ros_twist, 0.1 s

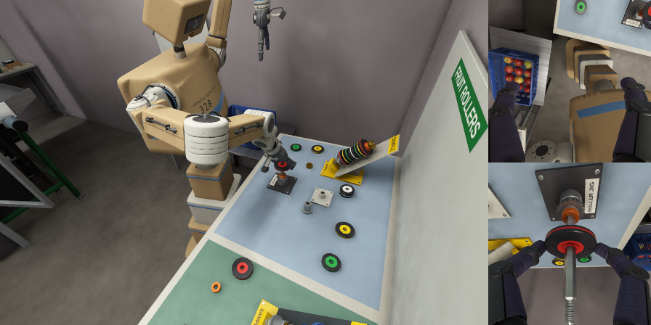R 397 -108 115, 18 45 -87, -92 38 1, 60, tips 0 -38 146, 0 39 147. L 283 201 448, 0 0 -100, 0 -100 0, 126, tips 0 75 146, 0 -74 147. Base. Camera 482 -773 704, -26 72 -65, 96 25 -11

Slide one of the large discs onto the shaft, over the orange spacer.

right_twist: {linear: {x: -0.008, y: -0.004, z: -0.125}, angular: {x: 0.00, y: 0.00, z: 0.00}}
right_gripper: {position: 0.046}
right_thumb: {thumb_x: 0.000, thumb_y: 0.000, thumb_z: 0.000}
right_index: {index_x: 0.000, index_y: 0.000, index_z: 0.000}
left_twist: {linear: {x: 0.000, y: 0.000, z: 0.000}, angular: {x: 0.00, y: 0.00, z: 0.00}}
left_gripper: {position: 0.126}
left_thumb: {thumb_x: 0.000, thumb_y: 0.000, thumb_z: 0.000}
left_index: {index_x: 0.000, index_y: 0.000, index_z: 0.000}
cmd_vel: {linear: {x: 0.000, y: 0.000}, angular: {z: 0.00}}
